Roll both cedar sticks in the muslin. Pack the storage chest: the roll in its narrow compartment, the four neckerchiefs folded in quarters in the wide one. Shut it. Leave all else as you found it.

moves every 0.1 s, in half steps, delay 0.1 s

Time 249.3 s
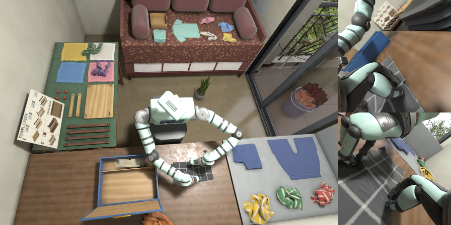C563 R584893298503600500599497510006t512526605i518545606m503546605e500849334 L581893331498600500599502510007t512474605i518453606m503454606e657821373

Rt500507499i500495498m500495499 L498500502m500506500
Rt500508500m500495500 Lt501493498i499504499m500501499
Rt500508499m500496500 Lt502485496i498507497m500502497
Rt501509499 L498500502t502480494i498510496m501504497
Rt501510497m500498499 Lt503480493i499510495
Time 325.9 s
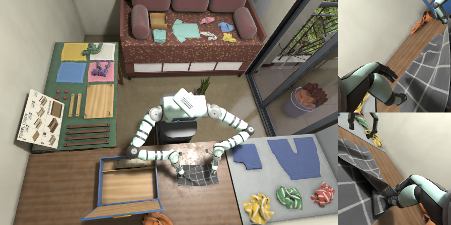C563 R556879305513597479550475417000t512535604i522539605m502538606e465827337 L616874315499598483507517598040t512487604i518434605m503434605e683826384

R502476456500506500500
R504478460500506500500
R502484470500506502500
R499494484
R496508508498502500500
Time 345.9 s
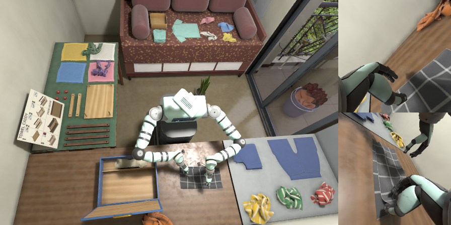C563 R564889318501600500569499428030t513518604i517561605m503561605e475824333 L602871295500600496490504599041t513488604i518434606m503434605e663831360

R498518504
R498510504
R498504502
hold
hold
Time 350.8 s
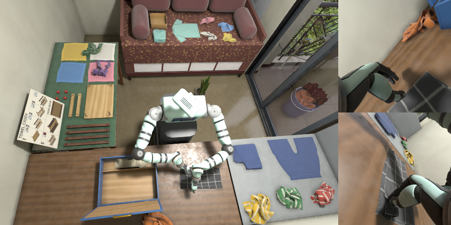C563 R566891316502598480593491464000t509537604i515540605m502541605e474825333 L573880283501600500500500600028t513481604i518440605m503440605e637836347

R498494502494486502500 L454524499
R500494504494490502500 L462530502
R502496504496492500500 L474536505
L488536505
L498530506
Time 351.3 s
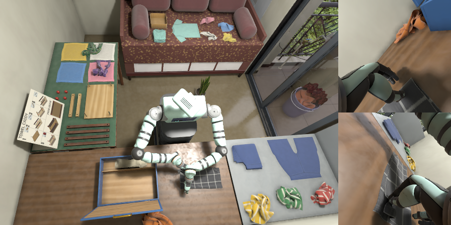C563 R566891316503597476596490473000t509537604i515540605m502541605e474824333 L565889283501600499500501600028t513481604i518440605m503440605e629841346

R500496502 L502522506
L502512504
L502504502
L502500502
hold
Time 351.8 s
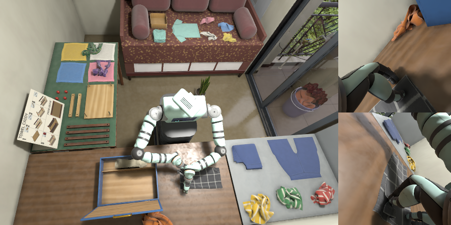C563 R566891316503597476596490473000t509537604i515540605m502541605e474824333 L565893284501600499500501600028t513481604i518440605m503440605e629844347

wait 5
L502496504
hold
hold
hold
L500498502
L500500502
L500502502
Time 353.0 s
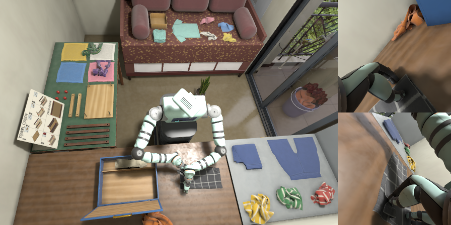C563 R566891316503597476596490473000t509537604i515540605m502541605e474824333 L565893284500600499500501600028t513481604i518440605m503440605e629844347

L500504502
L502506502
hold
hold
hold
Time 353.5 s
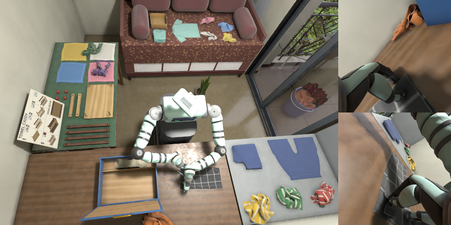C563 R566891316503597476596490473000t509537604i515540605m502541605e474824333 L565894284500600499500501600028t513480604i518440605m503440605e629844347

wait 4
Lt500499501i500503500m500503500
L500504504500502500500t500496501i500505500m500505500
L500504504502502500500t500496500i500505500m500505500
L502504504t500495500i500506500m500505500
L502502506t501494500i500506500m500505500
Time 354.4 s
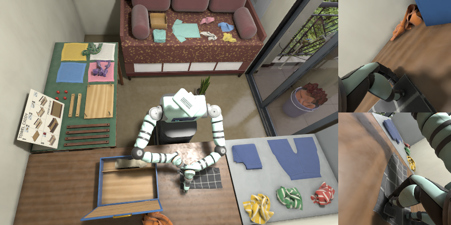C563 R566891316503597476596490473000t509537604i515540605m502541605e474824333 L565893284500600501501499600021t512478605i518445606m503445605e629844347

L502502506i500506500m500505500
L502504506t500494500i500506500m500506500
L502504506t500493499i500507499m500506499
L502504506t500492499i500508499m500506499
L502502506t500492499i500508499m500506499
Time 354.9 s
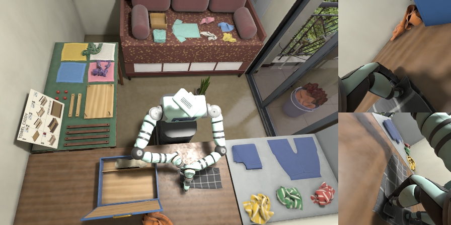C563 R566891316503597476596490473000t509537604i515540605m502541605e474824333 L565893285500600501501499600009t512474605i518452606m503452606e629844347

L502502506t501498500i500503499m500506500
L502504506i499502499m500505500
L502504508i499501499m500506500
Lt501494498i499507498m500501499
L500504504t502487496i499511496m501502498
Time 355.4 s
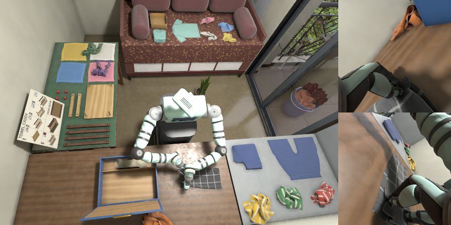C563 R566891316503597476596490473000t509537604i515540605m502541605e474824333 L565893286500600500501500600002t511473605i518456606m503459606e630844348

Lt503480493i499514494m501504497
Lt503479493i498514494
hold
hold
hold
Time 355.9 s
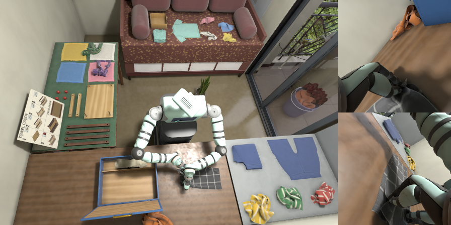C563 R566891316503597476596490473000t509537604i515540605m502541605e474824333 L565893286500600500501500600000t511468604i521462604m504458605e630844348

Li495509496
Lm500506497
hold
Rt505509497i502494498m501501499
Rt504489502i502509502m500515502
Rt503473502i501531502m499531502
Rt502469501i501533501m500527501
Rt501475499i501525498m501516499
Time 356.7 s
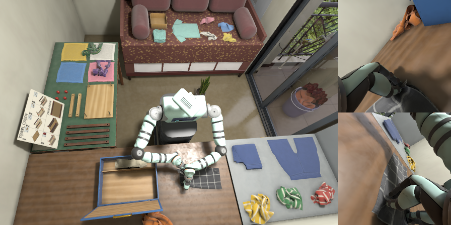C563 R566891316503597476596490473025t512521606i517557608m502562607e474824333 L565893286500600500501500600000t510468604i521462604m503458605e630844348

Ri501512497m501509498
Ri500505499
hold
Ri500501500
hold
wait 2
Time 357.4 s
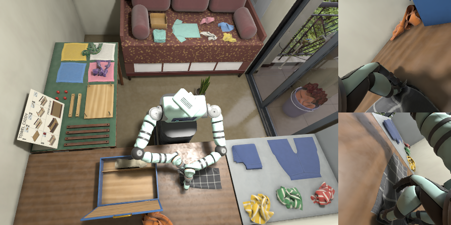C563 R566891316503597476596490473060t513503604i518576605m503575605e474824333 L565893286500600500501500600000t510468604i521462604m503458605e630844347

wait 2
R496492506 L502496502
R487482511 L506486502
R475468513502504496500 L512472503500500502500
R465458512506512492500 L516460505500498506500
R459454510513518489500 L520456507500498508500
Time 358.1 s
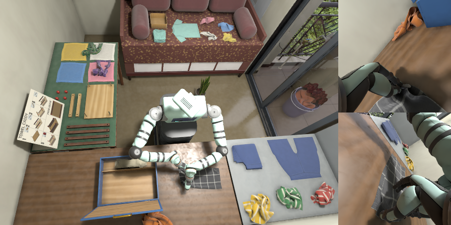C563 R562886317505597477595489470060t513503604i518576605m503575605e470822334 L567890286499600501500499600000t510468604i520463604m503458605e632843347

R460452508515518487500 L522454507499498510500
R460452504515520487500 L524456507499498510500
R462452504515520485500e452468529 L524456507499500510500
R464452504515520485500 L524454509499500510500
R466452504515520487500 L524454509499498510500
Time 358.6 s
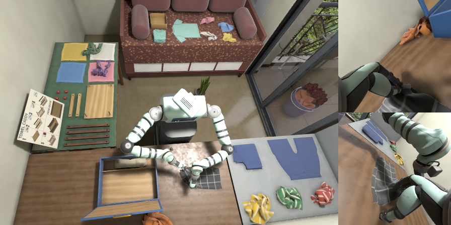C563 R550872319516598490584481449060t513503604i518576605m503575605e453812344 L573877288489599500499500600000t510468604i520463604m503458605e643838349

R472454500515520487500 L524452509499498512500
R480456497513520485500 L525448511499498514500
R490458493513520487500 L527446514501498514500
R497460490513518487500 L529444514501498514500
R501460488513518487500 L529442514499498516500
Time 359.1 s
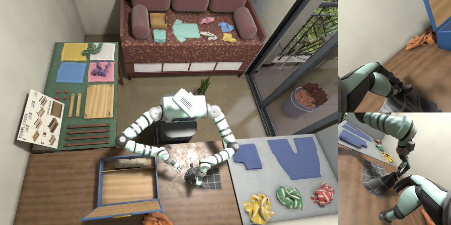C563 R546860318528596498570478432060t513503604i518576605m503575605e446807350 L579863291476597499497501600000t510468604i520463604m503458605e653833353

R501462488513520487500 L527440514499498516500
R501460488513520487500 L527440514499498516500
R499460488513518487500 L527442514499498516500
R499462488513518487500 L527442514499498514500
R501462488513518487500 L529442516499498514500
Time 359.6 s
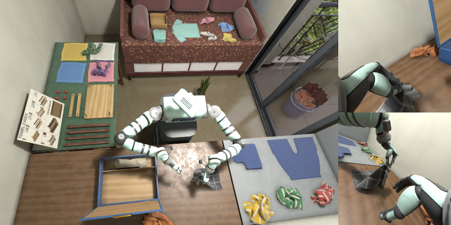C563 R546851314539592504555480419060t513503604i518576605m503575605e445804352 L586848294463593497495501600000t510468604i520463604m503458605e661829357

R503460488513518487500 L527442516499498516500
R503460488513518487500 L525440513499498516500
R507462490511518487500 L525440513501498514500
R511464489511516489500 L521440513501500514500
R515466489511516489500 L517438513499500514500
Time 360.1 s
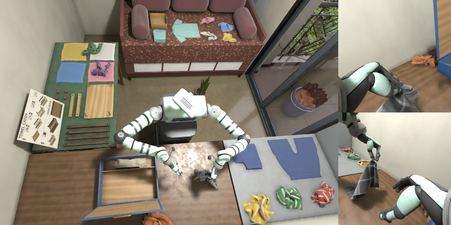C563 R547840311551585507538484409060t513503604i518576605m503575605e445801353 L593832297450587496493501600000t510468604i520463604m503458605e669823363

R519468489511516489500 L517438513499498512500
R521468489509514490500e519488485 L517438515499498512500
R521466489509514490500e517484487 L517438515499498512500
R521466489509514488500 L515436513499498512500
R519468489509514488500 L515438513499498512500
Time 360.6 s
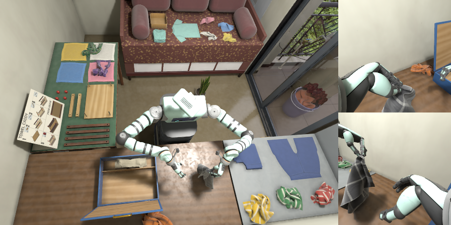C563 R553832307561579507523491403060t513503604i518576605m503575605e449797350 L597815301440580495491500600000t510468604i520463604m503458605e673816368

R519466489509514488500 L515438513499500512500
R519466489511516491500 L515438513499500514500
R517470491509514490500 L513444513499498512500
R514476495506510492500 L511456513500498508500
R510482497504508494500 L506468508500500506500
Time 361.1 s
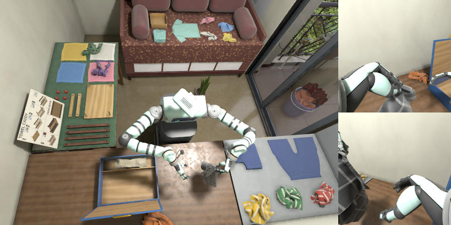C563 R559823303569572505509499400060t513503604i518576605m503575605e455794346 L601799304431572493490500599000t510468604i520463604m503458605e675809371

R506488498 L504476506500500504500
R502492498500502498500 L502486504
hold
hold
hold
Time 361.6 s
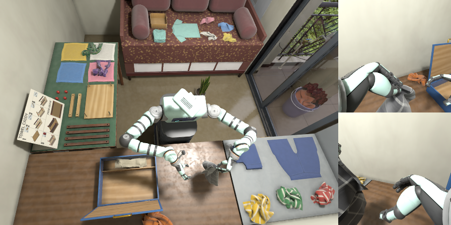C563 R560821302571571504507499400060t513503604i518576605m503575605e456794346 L602796304430571493490500599000t510468604i520463604m503458605e676808372

hold
hold
hold
hold
hold
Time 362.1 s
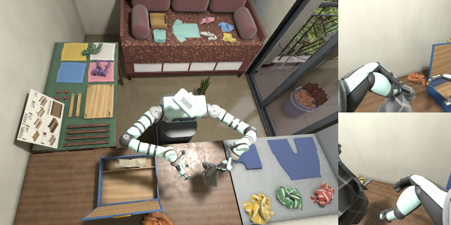C563 R560821302571571504507499400060t513503604i518576605m503575605e456794346 L602796304430571493490500599000t510468604i520463604m503458605e676808372

hold
hold
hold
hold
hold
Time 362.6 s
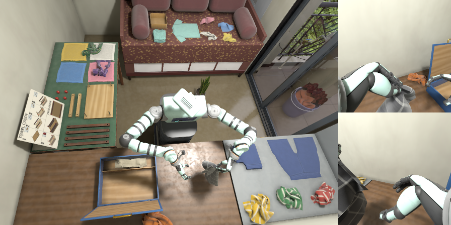C563 R560821302571571504507499400060t513503604i518576605m503575605e456794346 L602796304430571493490500599000t510468604i520463604m503458605e676808372

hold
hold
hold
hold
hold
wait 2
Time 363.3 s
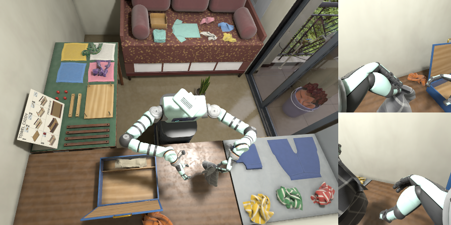C563 R560821302571571504507499400060t513503604i518576605m503575605e456794346 L602796304430571493490500599000t510468604i520463604m503458605e676808372

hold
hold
L498496502500500496500
L498496502501500490500
L496496502501500482500
L496494504501500478500
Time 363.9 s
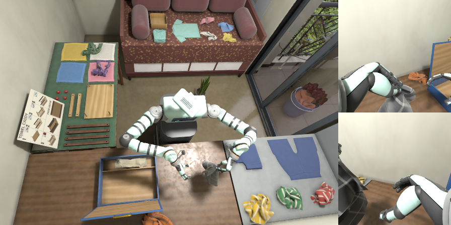C563 R560821302571571504507499400060t513503604i518576605m503575605e456794346 L602796304434575494490500599000t510468604i520463604m503458605e674805370

L496494504501498476500
L496494502503500474500
L496494502503500474500
L496494502501500476500
L498496502501500476500
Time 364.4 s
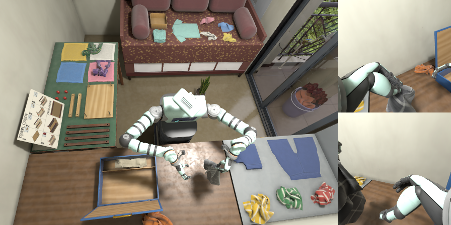C563 R559821302571571504507499400060t513503604i518576605m503575605e456794346 L601796304453588495490500599000t510468604i520463604m503458605e669797367

L496496504503500476500
L496496504503500476500
L496496502501500474500
L496496502501500474500
L496494502501500476500
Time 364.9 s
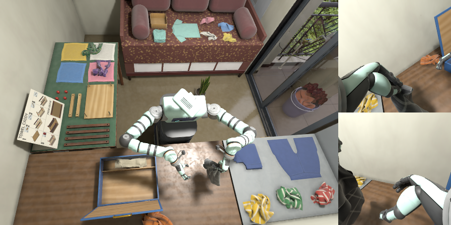C563 R559821302571571504507499400060t513503604i518576605m503575605e456794346 L601796304475597498490500599000t510468604i520463604m503458605e663790364

L498494502501500480500
L498496504501500484500
L498498504501500488500
L500496502500500492500
L500498502
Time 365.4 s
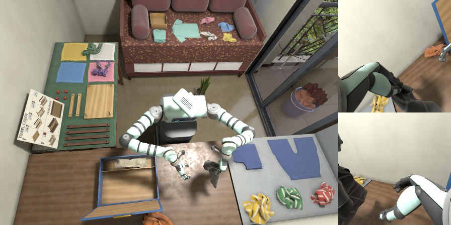C563 R559821302571571504507499400060t513503604i518576605m503575605e456794346 L601796304490599499490500599000t510468604i520463604m503458605e660787363

hold
hold
hold
hold
hold
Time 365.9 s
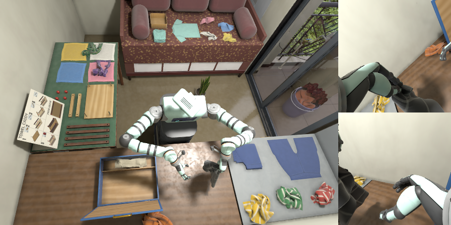C563 R559821302571571504507499400060t513503604i518576605m503575605e455794346 L601796304491600499490500599000t510468604i520463604m503458605e660786362

hold
hold
hold
hold
hold
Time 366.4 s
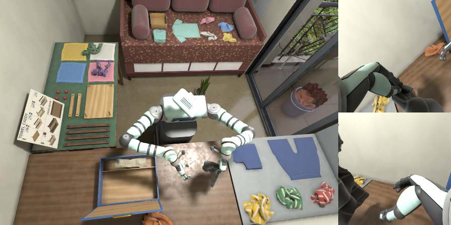C563 R559821302571571504507499400060t513503604i518576605m503575605e455794346 L601796304491600499490500599000t510468604i520463604m503458605e660786362

hold
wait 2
R500498504 L502494504498504500500
R500500504 L502492506496512502500
R500502504 L502490506494518502500
R502504506 L504488506492524502500
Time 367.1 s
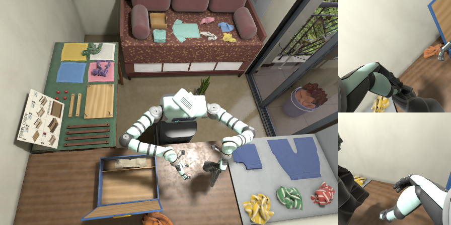C563 R559822302571570504507499400060t513503604i518576605m503575605e455794346 L601795304491600498496502600000t510468604i520463604m503458605e661787363

R500504506500502500500 L504490508490526501500e514532495
R500504506 L504490508490526501500
R500504506 L504488506490526501500
R500504506 L504486506490526501500
R500506506 L504488508490526501500
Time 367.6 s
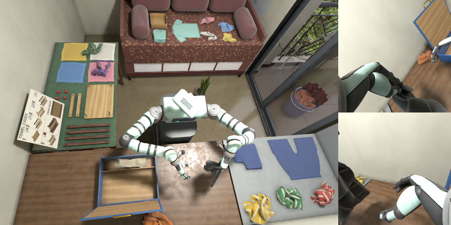C563 R559824303571570504506500400060t513503604i518576605m503575605e455795345 L602793305488599491520512597000t510468604i520463604m503458605e664794363

R500504506 L502490508492526502500
R500504504 L502490508492526502500
R500504504 L504488506490526503500
R500504506 L504488506490526501500
R500504506500502500500 L504490506490526501500
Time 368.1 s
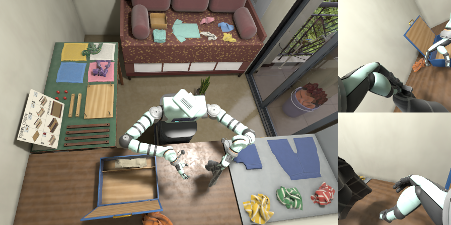C563 R559826304571570504506500400060t513503604i518576605m503575605e455796345 L603790306483597485544521588000t510467604i520463604m503458605e667800364

R498504506 L502490508492526502500
R500506506 L504488508492526502500
R500506504 L504488506490526501500
R500504504 L504490506490526501500e491524487
R500504506 L502488506490526501500
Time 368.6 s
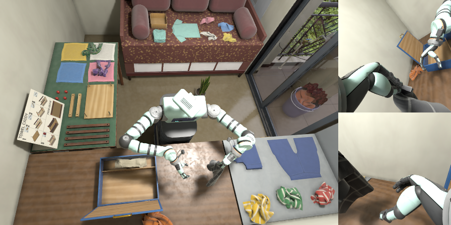C563 R559828305571570503505500400060t513503604i518576605m503575605e455797345 L604787308477595481566530569000t509467604i520463604m503458605e667807362

R500504506 L502488506490526501500
R498506506500502500500 L504490508492526502500
R498504506 L504490506492526502500
R500504506 L502490506490526501500
R500504504 L502488506490526501500
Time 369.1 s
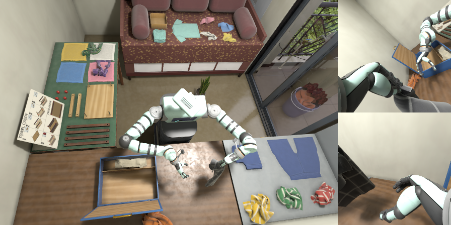C563 R559830306571570503504500400060t513503604i518576605m503575605e454798345 L605785309470593479580537548000t509467604i520463604m503457605e666811360

R500504504 L504488506492526502500
R500504506 L504488506492526502500
R500504506 L504488506490526501500
R500504506 L502490508490524501500
R500504506500502500500 L502490506490524501500
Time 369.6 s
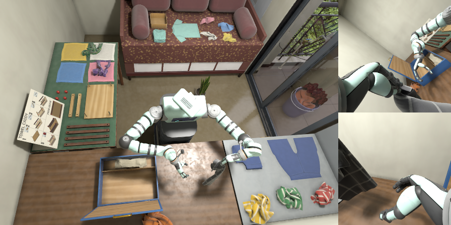C563 R559832306571570503504500400060t513503604i518576605m503575605e454799345 L606783310464591479588541526000t509467604i520464604m503457605e663811358

R498504506 L504488506490526501500
R498504504 L504490506492522502500
R500502504 L502492506494516502500
R500500504 L500494504496512500500
L500494504498508500500
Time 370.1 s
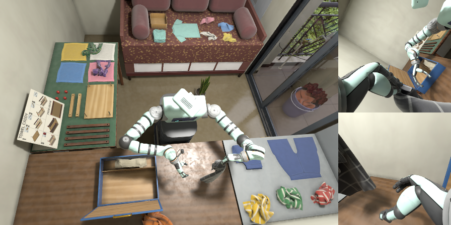C563 R559834307571570502503500400060t513503604i518576605m503575605e454800345 L606781311458589480590543503000t509467604i520464604m503457605e660811356

R500498504
hold
hold
hold
hold
L500496502498500500500
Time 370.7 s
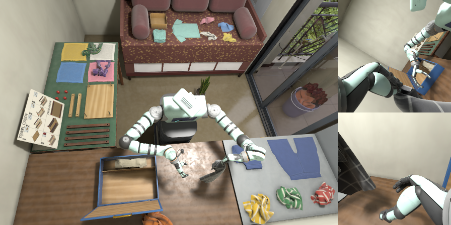C563 R559834307571570502503500400060t513503604i518576605m503575605e454800345 L606781311458589480590543502000t509467604i520464603m503457605e660810356

hold
hold
hold
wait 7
R510500495t500504500i500497500m500497500
R523502487500502500500t500503500i500499500m500499500
